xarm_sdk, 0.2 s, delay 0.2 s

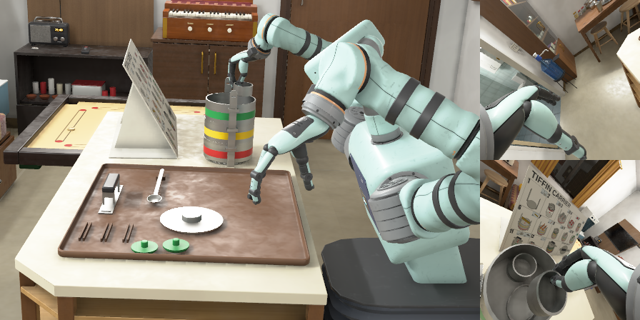R 433 -512 207, 6 -6 -100, 71 -70 8, 0, tips 13 36 104, 20 45 105, 6 44 104. L 386 429 268, 0 0 -100, -87 -50 0, 81, tips 13 10 103, 18 -89 104, 3 -90 105. Base. Camera 487 1382 640, -4 -94 -33, -100 2 5
right.set_servo_cartesian([432.6, -512.3, 207.2, 175.2, -0.4, 45.2])
right.set_gripper_position(0)
right.move_thumb(13.2, 36.0, 103.8)
right.move_index(19.8, 44.6, 104.9)
right.move_middle(5.9, 44.2, 104.2)
left.set_servo_cartesian([385.8, 429.0, 267.9, -179.7, 0.1, -59.9])
left.set_gripper_position(850)
left.move_thumb(12.7, 10.4, 103.3)
left.move_index(17.8, -89.1, 104.2)
left.move_middle(3.4, -89.6, 105.2)
base.move(0.0, 0.0, 0.0)

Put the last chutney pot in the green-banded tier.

right.set_servo_cartesian([433.1, -511.9, 201.1, 174.7, -0.4, 45.2])
right.set_gripper_position(3)
right.move_thumb(14.2, 51.0, 97.8)
right.move_index(18.1, 37.3, 101.8)
right.move_middle(4.1, 35.9, 99.6)
left.set_servo_cartesian([386.0, 429.3, 267.7, -179.8, 0.2, -59.9])
